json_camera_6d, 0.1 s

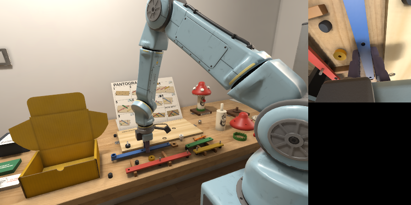R -30 202 648, 5 96 29, -34 -26 91, 21. Base. Camera 403, -5 -96 -29
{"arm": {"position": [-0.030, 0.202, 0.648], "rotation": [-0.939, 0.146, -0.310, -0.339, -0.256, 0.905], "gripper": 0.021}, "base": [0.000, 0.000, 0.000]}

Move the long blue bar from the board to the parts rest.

{"arm": {"position": [-0.029, 0.204, 0.650], "rotation": [-0.940, 0.146, -0.310, -0.338, -0.256, 0.906], "gripper": 0.000}, "base": [0.000, 0.000, 0.000]}
